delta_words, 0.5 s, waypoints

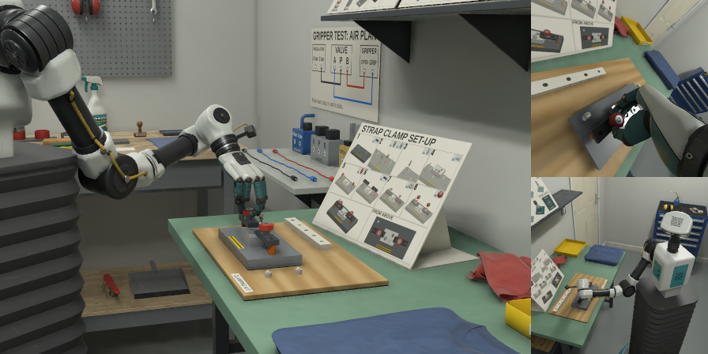R -35 389 1589, 0 100 0, 70 -1 -71, 22, tips 10 27 124, 25 63 125, 6 66 125, -10 43 56, -22 42 51. Base. Camera 481, 0 19 98, 100 0 0

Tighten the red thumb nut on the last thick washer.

R left 1 near 1 tipaway 0 open 9t500495500i500506500m500506500r500499501l501500500 B500500500
